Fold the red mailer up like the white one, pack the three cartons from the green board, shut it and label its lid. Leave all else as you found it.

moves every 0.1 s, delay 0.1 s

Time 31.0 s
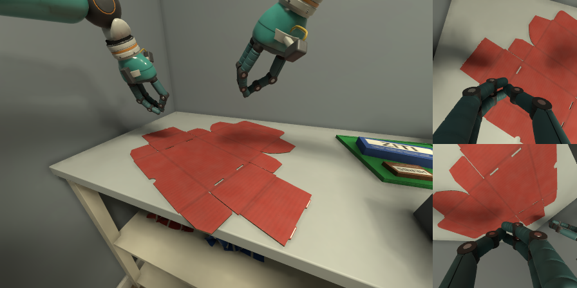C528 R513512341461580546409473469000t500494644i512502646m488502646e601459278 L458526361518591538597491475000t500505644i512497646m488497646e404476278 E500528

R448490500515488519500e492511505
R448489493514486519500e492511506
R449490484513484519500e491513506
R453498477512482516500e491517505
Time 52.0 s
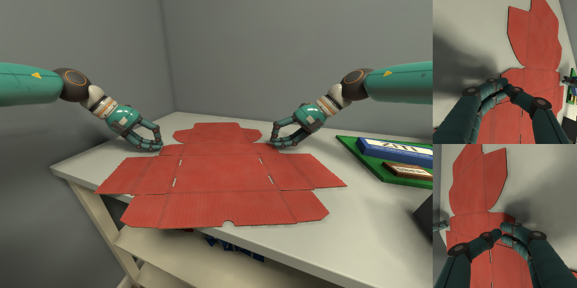C528 R550553357437574524577564503002t500483643i512502646m488503646e604498270 L454552353561574529577436503000t500506645i512497646m488497646e395500266 E500528

R499488500499500511500t500522489i500483490m500483490 L501488501500500489500
R497489500500500510500t500529483i500477486m500477486 L503489500500500489500i500502500
R493487500500500507500t500520488i500484490m500484490 L508486500501500492500
R488483500t500512494i500490494m500490494 L512483500
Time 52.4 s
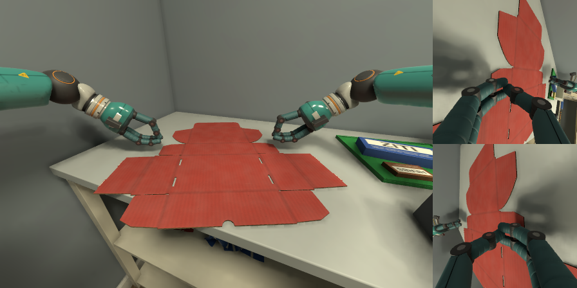C528 R549548357427564523566575503000t500494639i512496642m488496642e604500270 L455546353572563529566425503000t500506645i512497646m488497646e395502264 E500528

R484483500500500499500t500504498i500496498m500496498 L517484501500500502500
R480486499500500495500t500499501i500501500m500500501 L520487501499500506500i500501499
R477490499500500492500t500493503i500505503m500505503 L522490501499500509500
R476493499501500490500t500489504i500507504m500507504 L523493501500500511500
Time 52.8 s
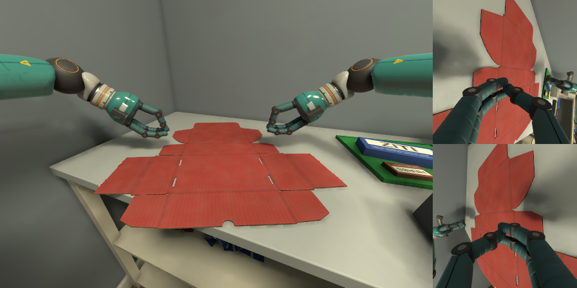C528 R542542356428565523567574503000t500493640i512497643m488497643e604497271 L462540353570565529568426503000t500506645i512497646m488497646e395498266 E500528

R475498499501500488500m500507503 L525498501500500512500
R475501500500500488500t500494502i500504501m500504501 L525501501499500512500
R476505500500500491500t500509497i500493496m500493496 L525505501499501509500
R477509499500500495500t500522489i500483490m500483490 L523509501500500505500
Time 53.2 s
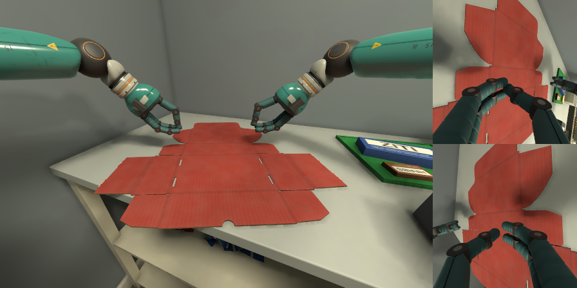C528 R531541356441577524580560503003t500483644i512503646m488503646e599491276 L474539354556578528580440503000t500506645i512497646m488497646e403491274 E500528

R479512499t500529484i500478486m500477486 L521513501500500502500
R480514499t500520488i500484490m500484490 L519514501
R484518500t500512493i500490494m500490494 L516517500
R486520500t500505497i500495497m500495497 L514520500t500498499
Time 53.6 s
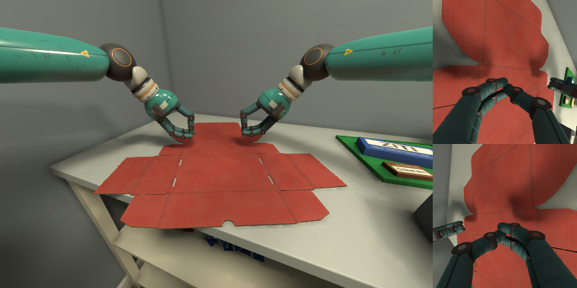C528 R522546356443579524582558503000t500494639i512496642m488496642e593493278 L482545354554579528582443503000t500506645i512497646m488497646e409494277 E500528

R491520499t500499500i500499500m500499500 L509520500
R495517500t500494502i500504502m500504502 L504517500
R498511500t500490504i500507504m500507504 L502511500
Rm500507503 L500503500
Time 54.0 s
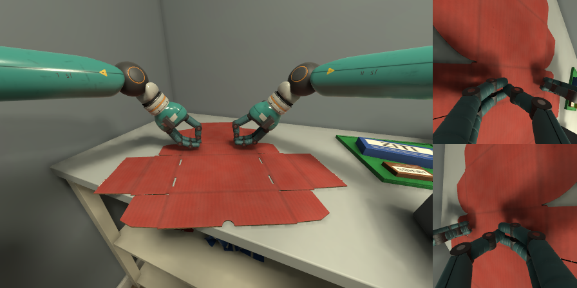C528 R518554355443579524582558503000t500490641i512498644m488498644e590497278 L486553354554579528582443504000t500505645i512497646m488497646e412498277 E500528

R502495500t500494502i500504502m500504502 L498494500
R505487500t500509497i500493497m500494497 L496488500
R510478500t500523489i500483490m500483490 L490479500
R516472500t500529484i500477486m500477486 L484472499
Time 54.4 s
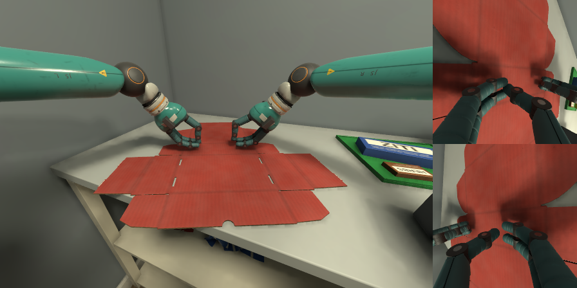C528 R520551355443579524582558503000t500487642i512500645m488500645e593494278 L484549354554579528582443503000t500505645i512497646m488497646e410495277 E500528

R521469497500500499500t500520488i500484489m500483489 L479469496
R525470493t500512494i500490494m500490494 L476470491500500501500
R529474484500500499500t500505497i500495497m500495497 L473473482
R531478475500499498500t500499500i500499500m500499500 L470477473500500502500
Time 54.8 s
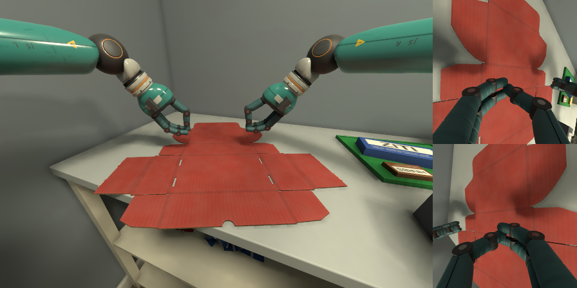C528 R529538353444579524582557503000t500494640i512496643m488496642e604487274 L475536352553580529582443503000t500505645i512497646m488497646e399488273 E500528

R535486470t500493502i500504502m500504502 L467486468499500502500
R537493469500500499500t500489504i500507503m500507503 L465494467
R539500470499500499500i500507503m500507503 L464500468
R539502471i500505502m500505502 L463502468
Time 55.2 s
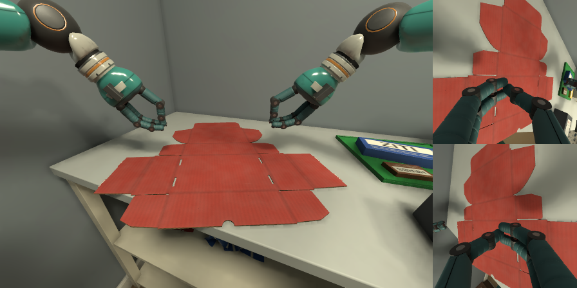C528 R545533341446581524584555503000t500486642i512501645m488501645e620483262 L460531338552581529584445504000t500505645i512497646m488497646e383484260 E500528

R539505471t500509497i500494497m500494497 L462504468
R538505472t500523489i500483490m500483490 L464505470
R524503482t500529483i500477486m500477486 L477503481
R509501494t500520488i500484490m500484490 L492501493
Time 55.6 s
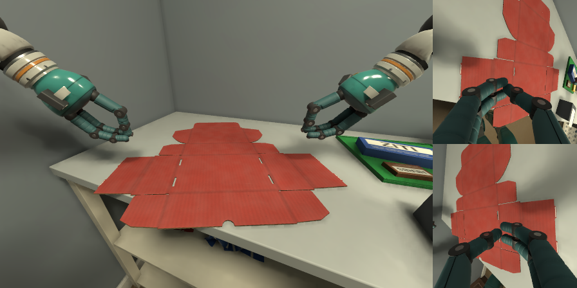C528 R562534329446581524584555503000t500492640i512497643m488497643e630480249 L445533325551581528584445504000t500505645i512497646m488497646e372480246 E500528

Rt500512494i500490495m500490495
Rt500505498i500495498m500495498
Rt500499500i500500501m500500501
Rt500494502i500504502m500504502
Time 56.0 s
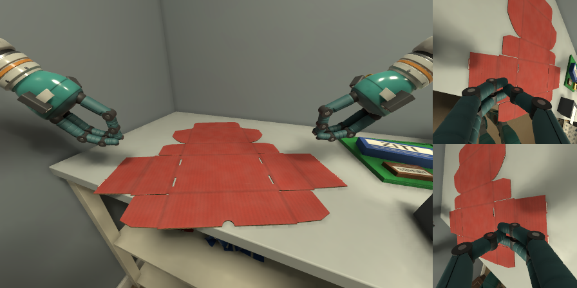C528 R562535328446581523584555503000t500493640i512497643m488497643e630480249 L444533324552581528584445504000t500505645i512497646m488497646e372480246 E500528

R500500503t500493502i500506502m500506502 L500500503i500501500m500501500
R499501510t500492503i500512503m500511503 L502501511t500504500i500495500m500495500
R499502515t500492503i500517503m500517503 L504502516t500510501i500489501m500489501
R499502518t500493503i500517502m500517502 L505502518t500512501i500487500m500487500
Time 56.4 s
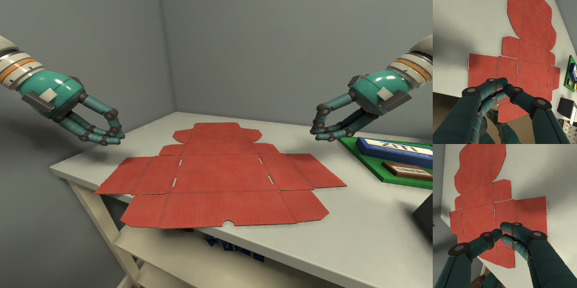C528 R562535331446581523584555503002t500485643i512504646m488504646e628482252 L445533327552581528584445504000t500507645i512495646m488495646e374482249 E500528

R499501517t500496502m500512501 L505501518m500489500
R499501517t500499501i500506500 L505502517t500505500i500494500
R499502517m500502500 L505502517
R499502517 L504502517t500501500
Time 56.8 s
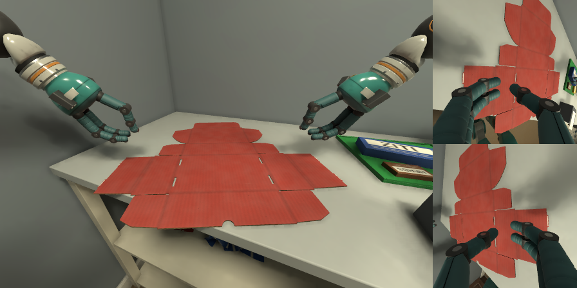C528 R562535339446581523583555503021t500480645i512518647m488518647e624484258 L447534334552581528583445504017t500517645i512484646m488483646e379484255 E500528

R500501514 L504501514
R500500507i500499500m500499500 L502500507
Rt500501501 L500500502
L500500500
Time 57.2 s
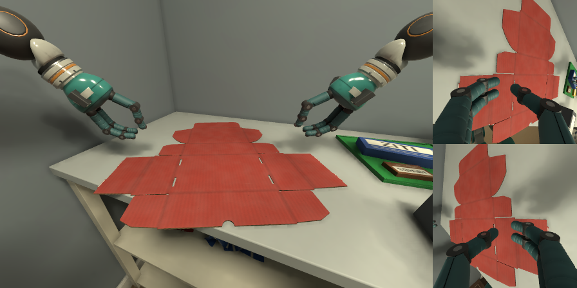C528 R561536343446581523584555503020t500481645i512518647m488518647e621484260 L448534339552581528584445504018t500518645i512483647m488483646e381485258 E500528

hold
R500502503t500505500i500494500m500494500 L501501503t500495500i500505500m500505500
R498504509t500506500 L501504508
R497505513t500506500i500494500m500494500 L502506513t500495500i500505500
